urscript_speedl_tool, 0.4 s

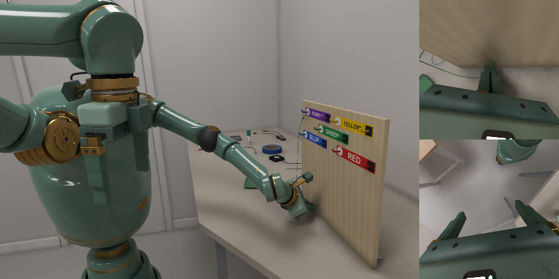R -143 153 384, -5 100 1, 20 0 98, 110. L 297 478 812, 67 60 43, 8 52 -85, 3. Base. Camera 505, -2 26 97, 100 8 0

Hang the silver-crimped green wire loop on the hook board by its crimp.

speedl(in_tool([0.000, 0.000, 0.000, 0.00, 0.00, 0.00]), a=5) # right
rq_move(0) # right
speedl(in_tool([0.057, -0.064, -0.192, -0.19, 0.02, -0.38]), a=5) # left
rq_move(254) # left
set_base([0.000, 0.000, 0.000])
